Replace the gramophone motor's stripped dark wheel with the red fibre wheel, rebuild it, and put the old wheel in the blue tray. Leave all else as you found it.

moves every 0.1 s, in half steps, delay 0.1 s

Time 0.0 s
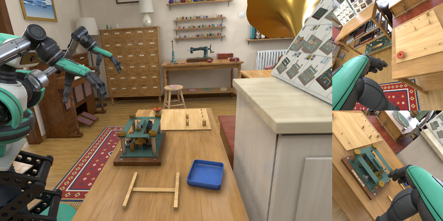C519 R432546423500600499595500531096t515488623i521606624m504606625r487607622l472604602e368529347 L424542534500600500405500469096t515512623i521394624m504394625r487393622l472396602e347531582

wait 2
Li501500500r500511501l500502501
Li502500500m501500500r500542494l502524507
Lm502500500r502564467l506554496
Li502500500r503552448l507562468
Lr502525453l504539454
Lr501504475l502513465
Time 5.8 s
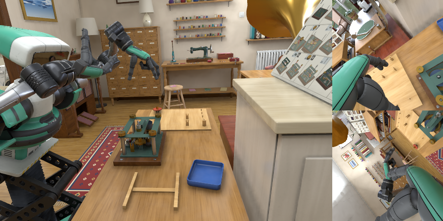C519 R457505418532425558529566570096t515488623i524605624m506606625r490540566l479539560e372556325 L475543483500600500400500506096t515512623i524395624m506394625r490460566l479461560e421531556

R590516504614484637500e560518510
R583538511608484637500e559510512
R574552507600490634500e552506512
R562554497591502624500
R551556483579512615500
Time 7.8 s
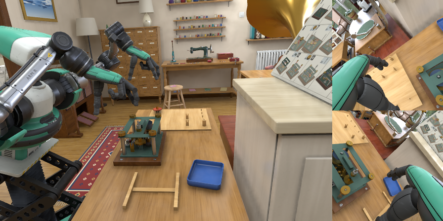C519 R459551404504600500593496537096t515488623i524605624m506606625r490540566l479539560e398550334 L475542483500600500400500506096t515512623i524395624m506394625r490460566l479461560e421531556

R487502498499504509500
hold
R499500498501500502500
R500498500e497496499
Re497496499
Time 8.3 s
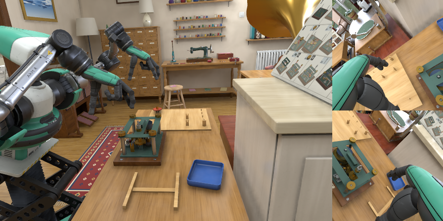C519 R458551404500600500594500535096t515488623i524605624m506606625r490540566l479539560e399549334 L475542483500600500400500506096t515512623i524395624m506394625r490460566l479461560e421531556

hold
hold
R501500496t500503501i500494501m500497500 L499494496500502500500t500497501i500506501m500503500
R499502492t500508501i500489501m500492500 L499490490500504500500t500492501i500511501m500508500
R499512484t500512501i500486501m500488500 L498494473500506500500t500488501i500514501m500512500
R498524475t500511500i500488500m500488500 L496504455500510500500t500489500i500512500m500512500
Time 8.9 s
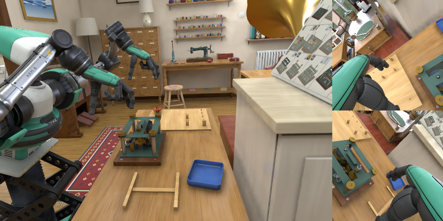C519 R457552402500600500594500535086t515495624i524595626m506599625r490540566l479539560e397550333 L475541481500600500400500508086t515505624i524405626m506401625r490460566l479461560e422530555

R499538465498500501500t500511500i500489500m500488500 L495520432500516500500t500488500i500511500m500512500
R500546460t500512500i500489500m500488500 L496530415500520500500t500488500i500511500m500512500
R500546462t500514500i500489500m500488500 L494538405500522500500t500486500i500511500m500512500e533500453
R498540469t500512500i500489500m500488500 L495542401498524501500t500488500i500511500m500512500e534502449
R498530480t500511500i500489500m500488500 L493542399498524501500t500489500i500512500m500512500e535506445
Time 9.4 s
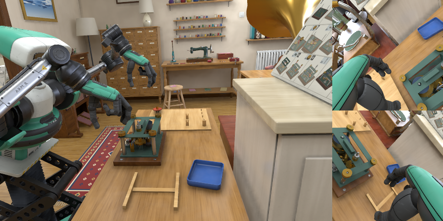C519 R457562394499600499594501535053t515512624i524579626m506582625r490540566l479539560e385553328 L474548462500600500403500523053t515488624i524421626m506418625r490460566l479461560e430530544

R499518490t500510500i500495500m500490500 L493542399497524499500t500490500i500506500m500511500e533506441
R499512496t500503500i500496500m500495500 L494544403499522498500t500492500i500505500m500505500e531508440
Rt500502500m500497500 L494540411499522498500t500497500m500504500e526510443
Rt500502499i500497499m500498499 L494544430498518501500t500501500m500501500e521516455
Rt501517496i499491498m500491497r500501498l500500498 L497544453498516501500t500492498i499506498m500506498r500499499l500499498
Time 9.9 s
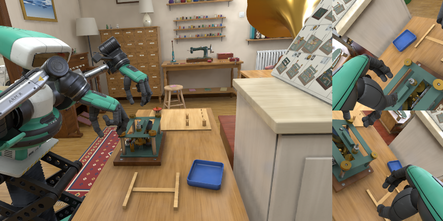C519 R457566392499600500594501535034t515521624i524570626m506571625r490540566l479539560e383554327 L473559438500600500410500543031t515476624i524431626m506430625r490460566l479461560e438532529

Rt500501500i500499500m500499500r500501500l501500500 L499540477498510501500t500498500i500500499m500501500r500499500l500499499
Rt501511498i499495499m500495499r500500499l500500499 L499528490497506499500t500492499i500503499m500503499
Rt499493502i501505501m500505502r500500501l500500501 L499514498t500503501i500497501m500498501r500500501
Rm500503501 L498504501500502500500i500498501
R500500500r500500501
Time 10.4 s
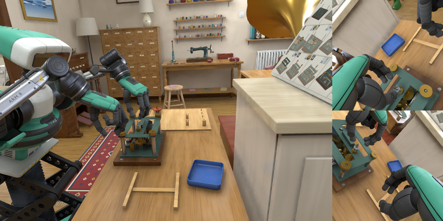C519 R457566392499600499594501535023t516529623i523567625m506567625r490540565l478539559e383554327 L473566433500600499413500549025t515472624i523433625m506433625r490460566l478461559e439536528

hold
hold
L500504500
L500510500
L498518501
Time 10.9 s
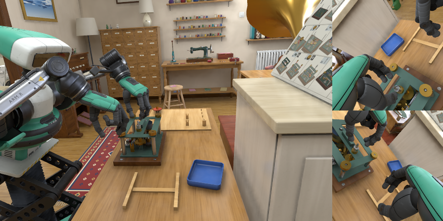C519 R457566392499600500594501535030t515524624i524570625m506570625r490540566l478539560e383554327 L472568433500600500413500549029t515475624i523431625m506431625r490460566l478460559e439536528

L498524501499500498500
L500528500
L500528500
L500526500
L498522501
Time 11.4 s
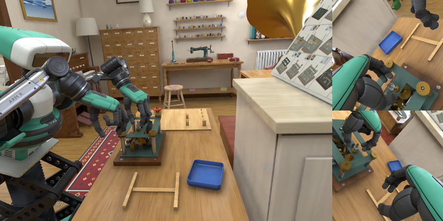C519 R457566392499600500594501535030t515524624i524570625m506570625r490540566l478539560e383554327 L472575433500600499413501549029t515475624i523431625m506431625r490460566l478460559e440539529

L500516500
L500510500
hold
hold
hold
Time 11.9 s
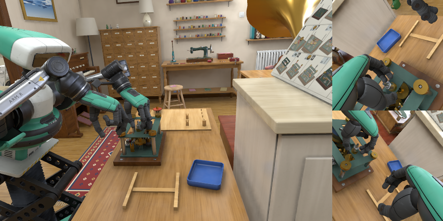C519 R457566392499600500594501535030t515524624i524570625m506570625r490540566l478539560e383554327 L472577433500600499413501549028t515475624i523432625m506432625r490460566l478460559e440541529

hold
Lt500497500i500503500m500503500
Lt500494500i500505500m500505500
Li500505500
Lt500495500i500505500m500505500
Lt500496500i500505500m500505500
Lt500496500i500505500m500505500
Lt500496500i500505500m500505500
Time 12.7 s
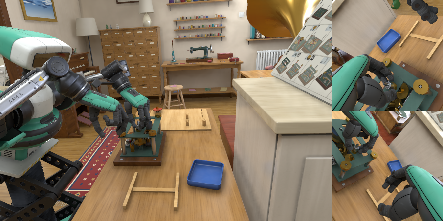C519 R457566392499600500594501535030t515524624i524570625m506570625r490540566l478539560e383554327 L472577433500600499413501549014t515468624i524439626m506439625r490460566l478460559e440541529

Lt500495500i500505500m501505500
Lt499500500i500506500m500500499
Lt500496499i500502499m500503498
Lt500490497i499504498m499506497r500500498l501500499
Lt502484495i499504498m500508497r500500497l501500497
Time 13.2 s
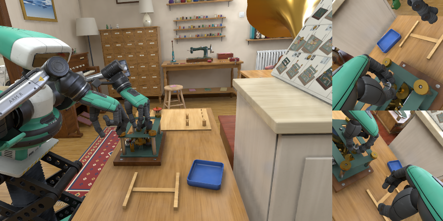C519 R457566392499600500594501535030t515524624i524570625m506570625r490540566l478539560e383554327 L473577433500600499413501549009t515466625i524444625m506440626r490460566l479460559e440541529

Lt502488496
Lr500500497
Lt501490497r500500497l500500498
Ll500500498
Lr500500497l500499498
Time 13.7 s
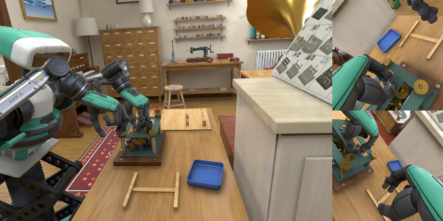C519 R457566392499600500594501535030t515524624i524570625m506570625r490540566l478539560e383554327 L473577433500600499413501549007t516464624i524444626m507440626r490460561l479460556e440541529

L498498501
L498492501r500499497l500499498
L498484501
L498468501r500499498l500499498e496480495
L500452500t501489496r500499498l500499498e494472496
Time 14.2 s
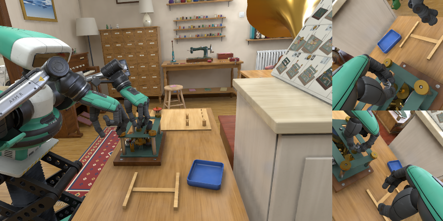C519 R457566392499600500594501535030t515524624i524570625m506570625r490540566l478539560e383554327 L472572433500600499413501549007t516465624i524444625m507441626r490459557l478459552e440539529

R499494504 L500432500t501488496
R502494512500496500500 L500418500i498505498r499499499
R505496530500492500500 L500410500
R507506546500490500500 L503414503500498500500t501487495m499508496r499498499
R512514568500486500500e552504519 L511430509t501485495i499506497m499509496
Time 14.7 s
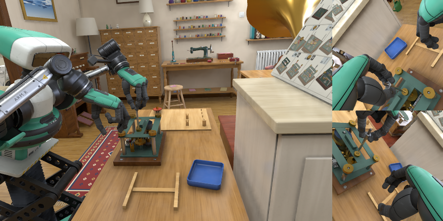C519 R458566397499600499592501539030t515524624i524570625m506570625r490540566l478539560e388554329 L473554433500600499413501549007t516464624i523444625m506441626r490458556l478458551e438531526

R515520584500482500500e563504526 L521448518500496500500i499507497
R515520585499482498500 L537472530500494500500t501488496i499506498m500508497
R513524578499484498500 L552494542500494500500i499505498e496504520
R510528558500486500500 L565510552500494500500e498512526
R505534536500488500500 L574516560500492500500e497516530
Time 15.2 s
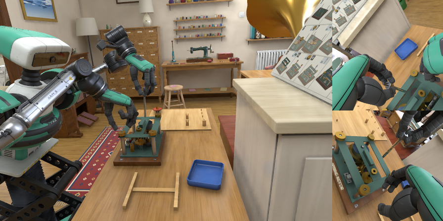C519 R462572416500600499585501552031t515524624i524570625m506570625r490540566l478539560e403556336 L483548442500600499411500545007t516464624i524444625m506441626r489457556l478458551e437530529

R503534516 L580520564500492500500e498520526
R502528506502498499500 L582522566499492498500t501485495i498506498m499509496e499520523
R500514500 L580520566499492498500
L580522566499492498500
L580520564499492498500
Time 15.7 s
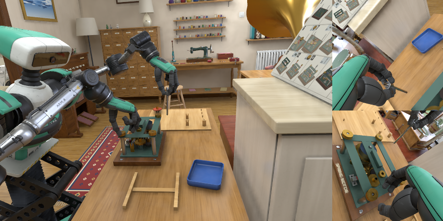C519 R462577418500600499584501555031t515524624i524570625m506570625r490540566l478539560e403558336 L504553459500600499408501538007t516464624i523443625m505441626r489457556l478458551e437535534

L582522566500492500500
L580522566500492500500
L580524564501492497500
L580522564501490497500e508508485
L580522564499492498500e510504478
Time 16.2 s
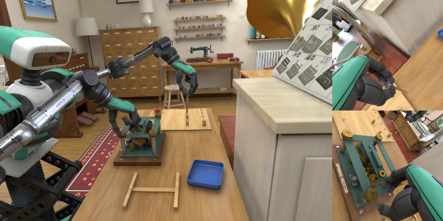C519 R462577418500600499584501555031t515524624i524570625m506570625r490540566l478539560e403558336 L525560476500600499405500531007t516464624i523443625m505441626r489457556l478458551e438539533

L576520559499492498500
L569524556499492498500t500486495
L553530540501494497500
L536534528501496497500
L519532513501496497500
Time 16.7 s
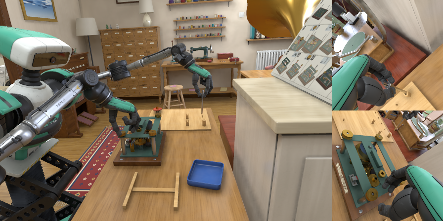C519 R462577418500600499584501555031t515524624i524570625m506570625r490540566l478539560e403558336 L540568488500600499404500526007t516464624i523443625m505441626r489457556l478458551e441542525

L508524506
hold
L500502500
hold
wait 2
Lt499486495
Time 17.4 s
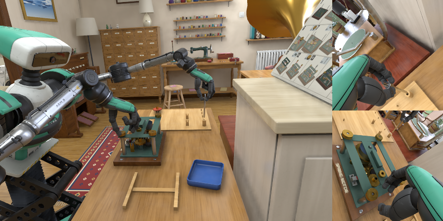C519 R462577418500600499584501555031t515524624i524570625m506570625r490540566l478539560e403558336 L541571489501600500403501525007t516464624i523443625m505441626r489457556l478458551e441543526

hold
L499496498
hold
hold
hold
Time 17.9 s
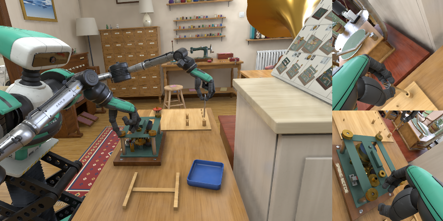C519 R462577418500600499584501555031t515524624i524570625m506570625r490540566l478539560e403558336 L542571489501600500403501525007t515464624i523443625m505441626r489457556l478458551e442543525

L498500501
L497502503
L498504507
L498506507
L499510504499500498500
L499510503
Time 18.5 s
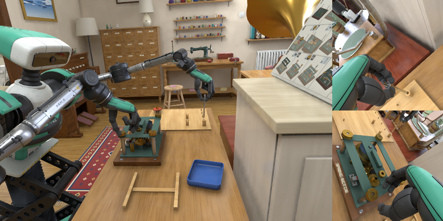C519 R462577418500600499584501555031t515524624i524570625m506570625r490540566l478539560e403558336 L541573490502600499403502525007t515464624i523443625m505441626r489457556l478458551e441544527

L498512501
L500510500
L499510498499500498500
L500510500
L498510501
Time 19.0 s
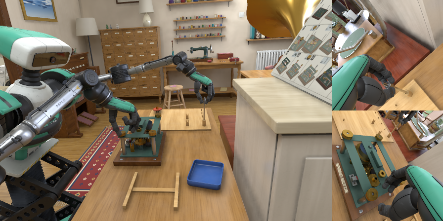C519 R462577418500600499584501555031t515524624i524570625m506570625r490540566l478539560e403558336 L541575490503600499403503525007t515464624i523443625m505441626r489457556l478458551e441546529

L498510501
L498510501502500499500
L500512500
L500510500
L500510500t498487496i499507498
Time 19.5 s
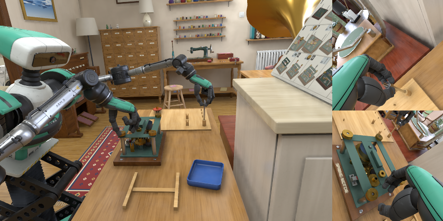C519 R462577418500600499584501555031t515524624i524570625m506570625r490540566l478539560e403558336 L541579490503600500403503525007t515464624i523443625m505441626r489457556l478458551e441547530

L498510501
L498510501
L500510500t500486495i499505498
L500510500
L499508498
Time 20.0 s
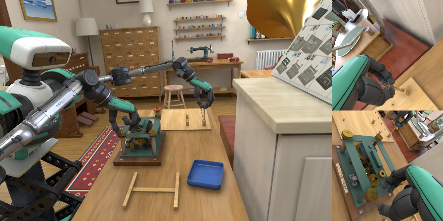C519 R462577418500600499584501555031t515524624i524570625m506570625r490540566l478539560e403558336 L541581490503600500403503525007t514465624i523445625m505441626r489457556l478458551e441549531

L497504499
hold
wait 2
Lt501493498i500502499m500505498
Lt500500501i500500501m500501500
Lt500501500i500499500m500499500
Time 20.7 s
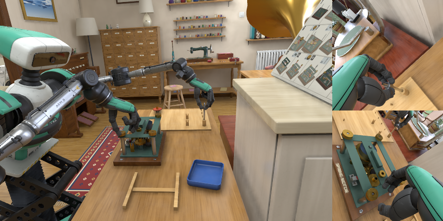C519 R462577418500600499584501555031t515524624i524570625m506570625r490540566l478539560e403558336 L541582490503600500403503525008t514465624i524444625m505441626r489457556l478458551e441549531

Lt500501500i500498500m500498500
Lt500501499i500497499m500497500
Lt500502500i500497500m500497500
Lt500508499i500490500m500492499r500502504l501502502
Lt501508500i500490501l500501503
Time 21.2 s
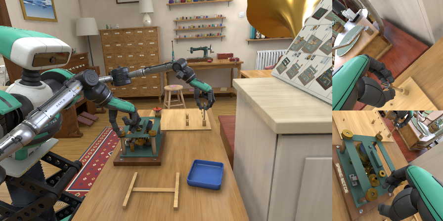C519 R462577418500600499584501555031t515524624i524570625m506570625r490540566l478539560e403558336 L541582490503600500403503525016t514469624i523440625m505436626r490457556l478459551e441549531

Lm501495500r500502507l501502506
Li500496500r500500504l500500504
Lm501500500r500500504l500500502
Ll500500502
L500496500r500500502
L500488500r500500502
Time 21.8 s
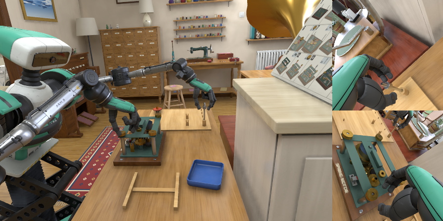C519 R462577418500600499584501555031t515524624i524570625m506570625r490540566l478539560e403558336 L541582490503600500403503525029t514475624i523431625m506431625r490459564l478460558e441549531

L500474500l501500501e499482496
L500456500r500501501
L496442499500502500500l501500501
L487434498500506500500r500501501l500501501
L471442495500510500500
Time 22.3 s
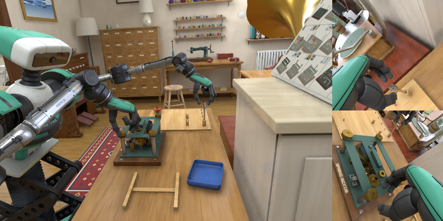C519 R462577418500600499584501555031t515524624i524570625m506570625r490540566l478539560e403558336 L541573490503600500403503526029t514475624i523431625m506431625r490460566l479460559e441544529

L450458489500512500500
L427478484501514502500
L407492480501516502500e470502571
L396500477499516503500e465504572
L389502475499518503500e463504567
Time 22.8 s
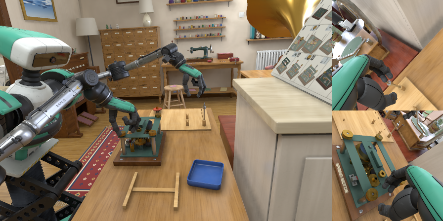C519 R462577418500600499584501555031t515524624i524570625m506570625r490540566l478539560e403558336 L521565485503600500408503538029t514475624i523431625m506431625r490460566l478461560e434543544

L386502474499518504500
L386502474499518504500
L388502473501518504500
L388502473501520504500
L388502473499518504500e471502533
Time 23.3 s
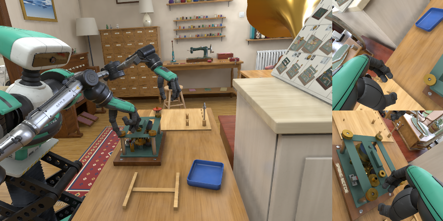C519 R462577418500600499584501555031t515524624i524570625m506570625r490540566l478539560e403558336 L496565479502600500414502551029t514475624i523431625m506431625r490460566l478461560e425545557

L391502475499518504500e470496531
L398504476499518503500
L413514480501516502500
L434524486501512502500
L456540489499510504500
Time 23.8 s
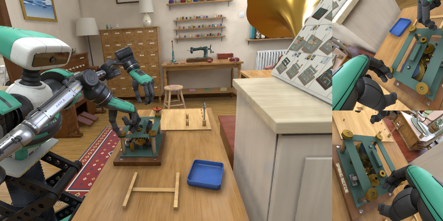C519 R462577418500600499584501555031t515524624i524570625m506570625r490540566l478539560e403558336 L471567473502600500423501563029t514475624i523431625m506431625r490460566l478461560e419546563

L475544493499508504500
L491536497501506502500
L497522499
L498510501
hold
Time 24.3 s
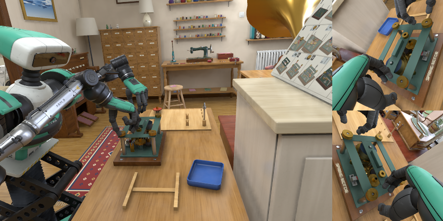C519 R462577418500600499584501555031t515524624i524570625m506570625r490540566l478539560e403558336 L466576472500600500426500567029t514475624i523431625m506431625r490460566l478461560e418549565

L500500500
hold
R497502499498500501500 L500502500t501501500i500499500m500499500
R495508497 L500508500500502500500
R492512496499500503500 L500512500
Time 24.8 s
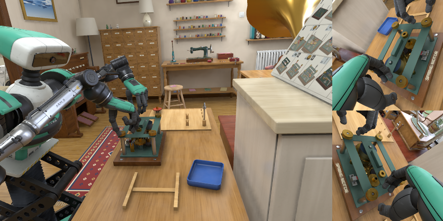C519 R462578418500600499584501555031t515524624i524570625m506570625r490540566l478539560e402558336 L466576472500600500426500567030t515476624i523431625m506431625r490460566l478461560e418549565

R494514496499500503500 L500512500
R491510490 L506508494
R479504480 L517502480
R470500491 L508500468e524490477
R466500524 L483498461
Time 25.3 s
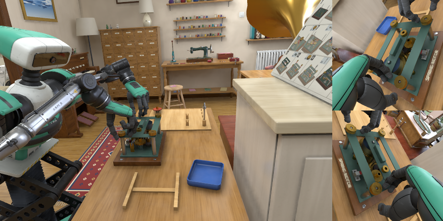C519 R458580415499600498584502555031t515524624i524570625m506570625r490540566l478539560e398559333 L468578468500600500426500568031t515476624i523430625m506430625r490460566l478461560e421549562

R459500555 L464498461
R448500572 L458498455
R470500562i501490499 L446496469t512495500
R521500546i500497500m501492498 L430496499t514488500
R556500517 L452498534t505493500
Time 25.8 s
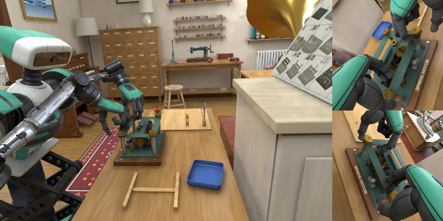C519 R453580429499600498584502555031t515524624i524569625m506570625r490540566l478539560e408559340 L457578462500600500426500568032t516477624i523430625m506430625r490460566l478461560e422547561

R550500486i499501500m501500500 L504502551t499499500
R538498460 L541500556
R536498450i500501500m500501500 L554500562
R522498445t492504499e462494473 L552502538501498502500m498511498e487502511
R483498442t493509499 L556504490i498510499e528492476
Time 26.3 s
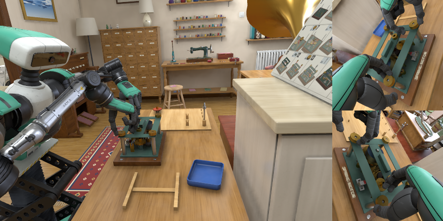C519 R463580420498600498584502555034t516521625i524570626m507570625r490540566l478539560e405560338 L464578473500600500426500568034t515476624i524425626m506429625r490460566l478461560e415550567

R452498467t498503500 L535500453i499507499m500501500
R449500512t501500500 L493498447i500501500
R455500550 L466498454m500499500
R447500570i501494499 L458498455
R470500562i500490499m500498500 L448498469t511494500
